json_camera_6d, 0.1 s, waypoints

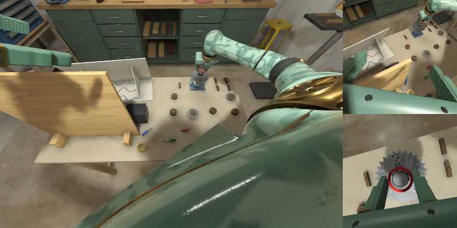R 179 -265 725, 0 17 99, 100 2 -1, 42. L -227 -124 213, 38 -27 88, 80 57 -18, 110. Base. Camera 621, 0 -53 -85
{"right": {"position": [0.179, -0.265, 0.725], "rotation": [0.019, -0.985, 0.170, 1.000, 0.018, -0.008], "gripper": 0.042}, "left": {"position": [-0.227, -0.124, 0.213], "rotation": [0.457, -0.777, -0.434, 0.802, 0.570, -0.176], "gripper": 0.110}, "base": [0.000, 0.000, 0.000]}

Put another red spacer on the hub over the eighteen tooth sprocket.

{"right": {"position": [0.179, -0.259, 0.733], "rotation": [0.019, -0.985, 0.170, 1.000, 0.018, -0.008], "gripper": 0.033}, "left": {"position": [-0.227, -0.124, 0.213], "rotation": [0.457, -0.776, -0.434, 0.802, 0.570, -0.176], "gripper": 0.110}, "base": [0.000, 0.000, 0.000]}
